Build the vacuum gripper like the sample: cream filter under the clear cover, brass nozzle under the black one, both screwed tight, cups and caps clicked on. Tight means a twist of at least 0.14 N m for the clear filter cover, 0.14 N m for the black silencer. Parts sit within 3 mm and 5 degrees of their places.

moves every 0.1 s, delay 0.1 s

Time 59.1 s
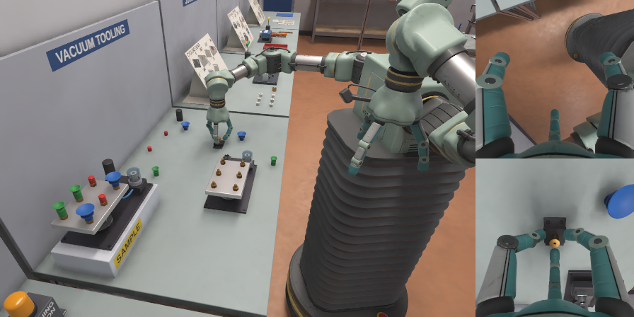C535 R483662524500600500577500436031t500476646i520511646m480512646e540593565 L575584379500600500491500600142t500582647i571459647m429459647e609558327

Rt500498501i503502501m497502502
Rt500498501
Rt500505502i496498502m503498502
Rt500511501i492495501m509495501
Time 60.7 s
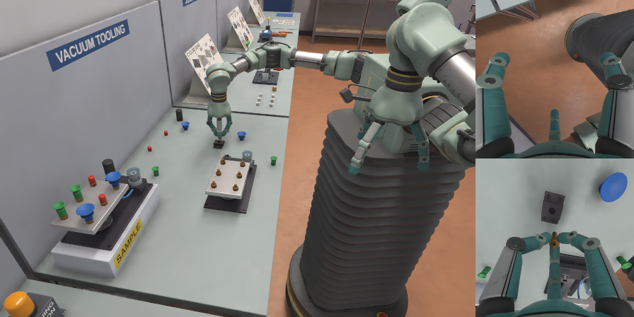C535 R486651512500600500590500456012t500486646i512507646m488506646e538586560 L575584380500600500491500600142t500582647i571459647m429459647e609558327

R514479447500481500500m514493492
R513482454500481500500i487492492
R511487461499481500500
R509491469499481500500i486491491m515492491
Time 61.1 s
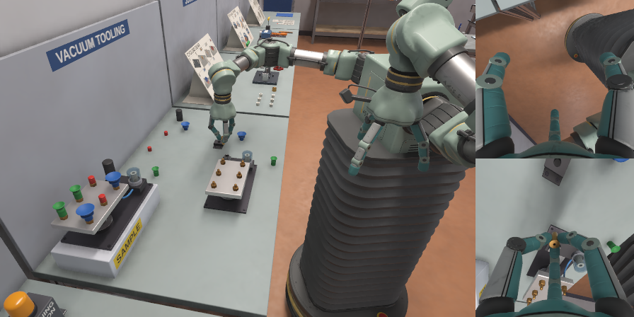C535 R490643492500600501598500479011t500486646i512507646m488507646e533580548 L575584379500600500491500600142t500582647i571459647m429459647e609558327

R507494476499482500500t500512494
R506497481500484500500
R504500487500487500500m516492491
R504502490500490500500
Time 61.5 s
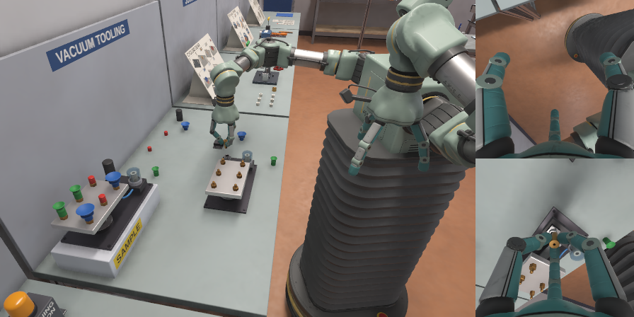C535 R493642484500600500600500499011t500486646i512507646m488506646e531579542 L575584379500600500491500600142t500582647i571459647m429459647e609558327

R502503495
R502502498499497500500
hold
hold
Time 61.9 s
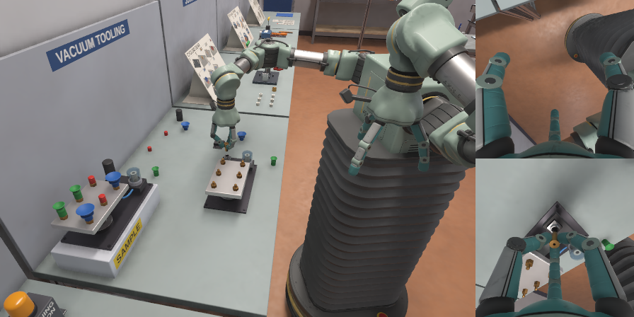C535 R493643481500600500600500506011t500486646i512507646m489506646e531579541 L575584379500600500491500600142t500582647i571459647m429459647e609558327

hold
hold
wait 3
R502502501501500500500
R503506500501499500500
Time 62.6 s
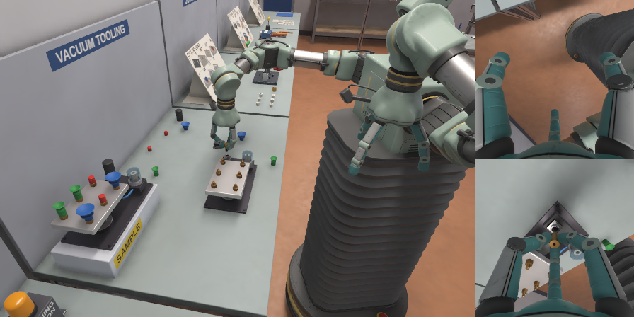C535 R493643481500600500600500506011t500486646i512507646m489506646e531579541 L575584379500600500491500600142t500582647i571459647m429459647e609558327

R503510500501494500500
R502512500500488500500
R501510501500484500500
R501507501500482500500
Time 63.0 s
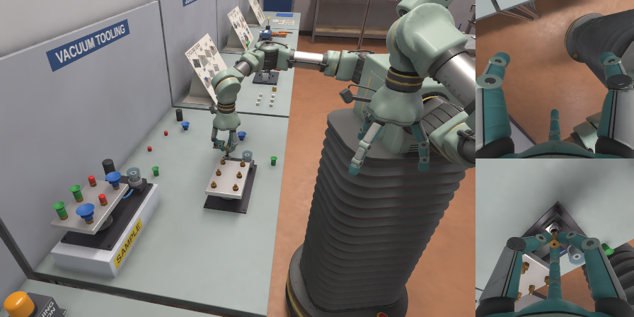C535 R493647481500600501599500517011t500486646i512507646m489506646e531581541 L575584379500600500491500600142t500582647i571459647m429459647e609558327

R501505501500482500500
R501504501499482500500
R501503501499482500500
R501503501500483500500
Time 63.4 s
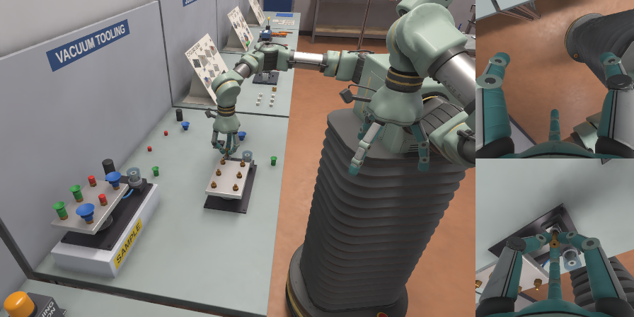C535 R493649481500600500593500537011t500486646i512507646m489506646e531581541 L575584379500600500491500600142t500582647i571459647m429459647e609558327

R501502501500488501500
hold
hold
R502499501500499500500
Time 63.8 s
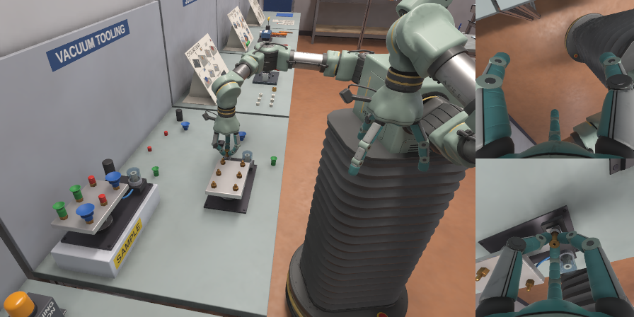C535 R493650481500600500589500546011t500486646i512507646m489506646e531581541 L575584379500600500491500600142t500582647i571459647m429459647e609558327

hold
hold
hold
R501501501500493500500
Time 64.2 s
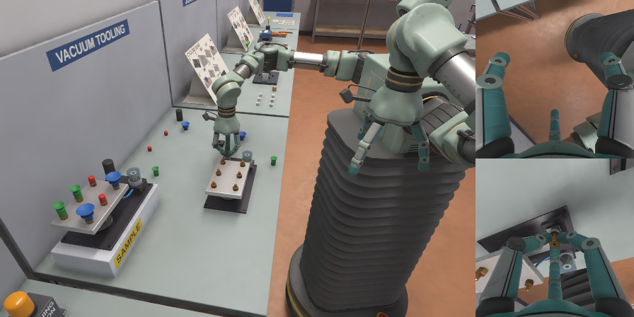C535 R493650481500600501588500547011t500486646i512507646m489506646e531581541 L575584379500600500491500600142t500582647i571459647m429459647e609558327

R501504501500486500500
R501506501500486500500
R501507501
R501506501
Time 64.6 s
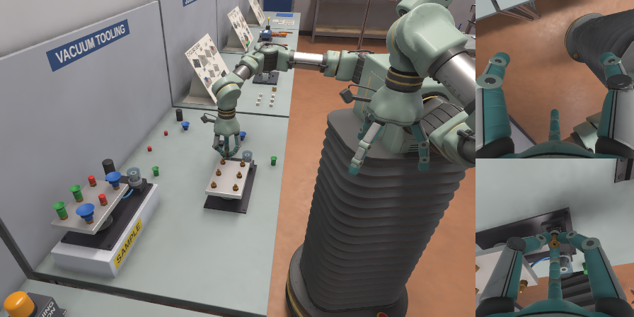C535 R493651481500600501582500557011t500486646i512507646m489506646e531582540 L575584379500600500491500600142t500582647i571459647m429459647e609558327

R501505501
hold
R502501501
hold
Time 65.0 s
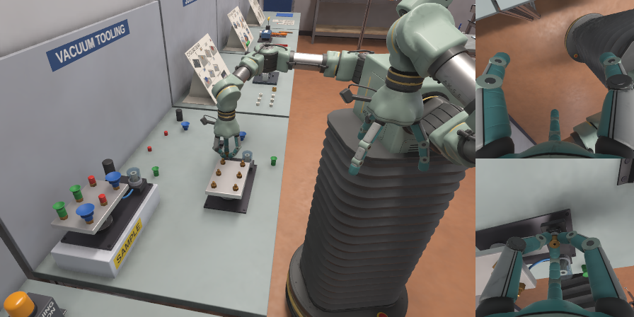C535 R493653481500600501581500559011t500486646i512507646m489507646e530583540 L575584379500600500491500600142t500582647i571459647m429459647e609558327

hold
Rt500509496i489493494m512495494
R502499501t500503499i496498498m504498498
Rt500499500i501500500m499500500
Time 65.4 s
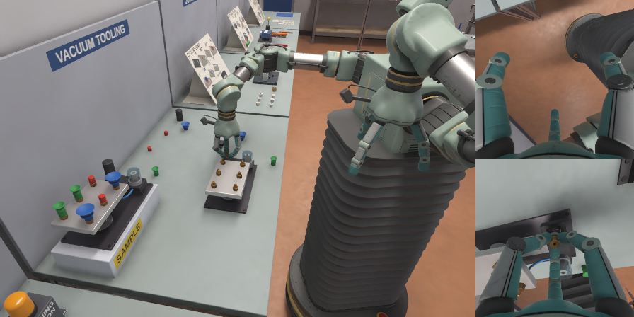C535 R493653481500600501581500559012t500486646i512507646m489507646e530583540 L575584379500600500491500600142t500582647i571459647m429459647e609558327

R501498501500499500500t500498500i501501500m498501500
R501490502500494500500t500497500i502501500m497502500
R503480503500488500500t500496500i503502500m496502500
R512470512500484500500t500488500i511506500m489506500
R522464522500482500500t500483500i515509500m484509500
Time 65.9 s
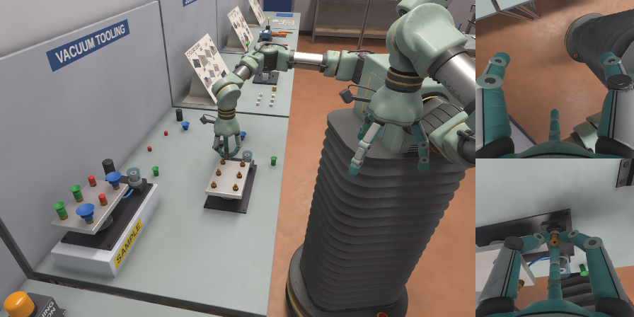C535 R493650481500600501578500563019t500482646i515509646m486508646e531581540 L575584379500600500491500600142t500582647i571459647m429459647e609558327

R531462533500481500500
R537462539500481499500m492505501
R539465542500481499500
R538469541500481499500
